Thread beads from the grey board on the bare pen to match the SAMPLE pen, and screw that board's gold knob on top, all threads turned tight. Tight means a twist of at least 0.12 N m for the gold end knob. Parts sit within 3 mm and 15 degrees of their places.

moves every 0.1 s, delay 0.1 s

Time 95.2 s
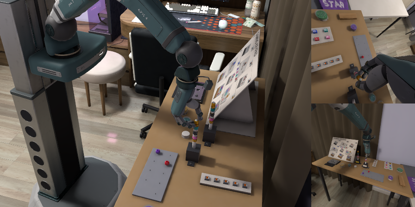C535 R533663458558580515423560480016t515531624i524562625m506562625e461563508

R504500495500445500500
R505500496500445499500
R506500497500444499500i500501500
R506500499500444500500
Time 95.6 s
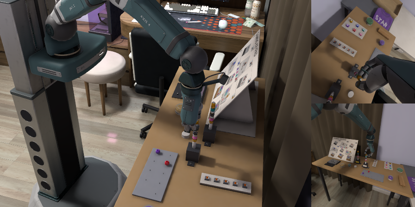C535 R534663457521580556471560426016t515531624i524562625m507562625e463568503

R506500500500445500500
R506500501500445499500
R506500503500445499500
R506500504500445500500
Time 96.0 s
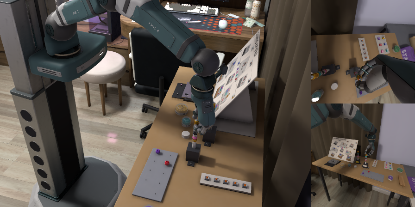C535 R534663457472580553537560429017t515531624i524563625m507562625e468576501

R504500505500445500500
R503500505500445500500
R502499506500444500500
R501500507500444500500
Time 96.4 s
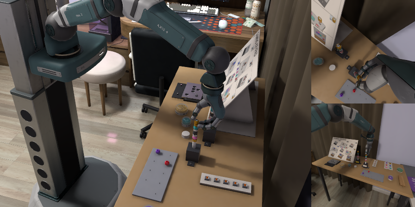C535 R535663458442580515577560480017t515531624i524563625m507562625e472580502

R499500507500445500500
R497500506500445500500
R496500505500445500500
R496500505500445500500
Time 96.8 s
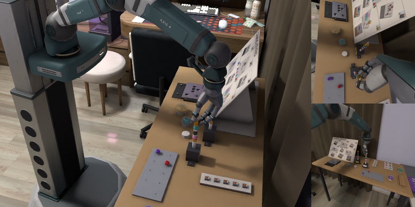C535 R535663459447580472571560537017t515531624i524563625m507562625e473577506

R495500504500445500500
R494499502500444501500
R494499501500445501500
R494500500500445500500
